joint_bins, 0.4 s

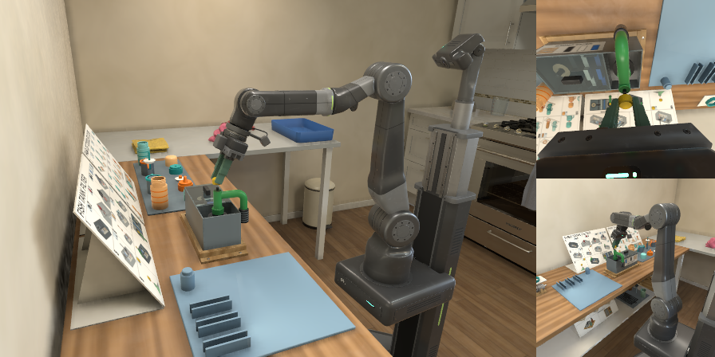R joints 16 18 73 6 65 -14, 564 -186 220, 42 -2 -91, 6 100 0, 24. Torso joints 341. Base. Camera 908 745 573, -45 -83 -34, -88 47 3

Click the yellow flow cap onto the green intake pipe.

128 129 128 128 128 128 1 128 128 128 128
